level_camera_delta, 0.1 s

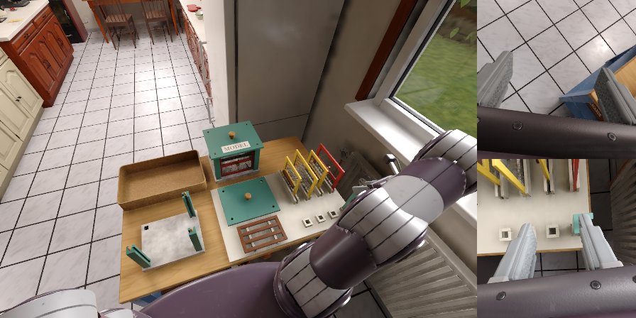R 460 657 430, -21 84 51, 92 0 39, 50. L -475 647 -22, -61 73 31, 45 0 89, 94. Base. Camera 1679, 0 75 66, 100 0 0

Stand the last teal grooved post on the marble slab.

R530513499500508499500 L500500500 B500500500
